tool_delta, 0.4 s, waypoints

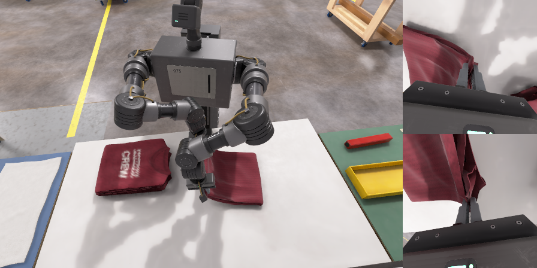R -4 860 584, 20 98 0, -98 20 1, 6. L -4 860 356, 21 98 1, -98 21 1, 10. Base. Camera 956, -2 79 62, 100 3 0

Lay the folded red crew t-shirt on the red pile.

R500487460499501501498 L501487460499500500496 B500500500
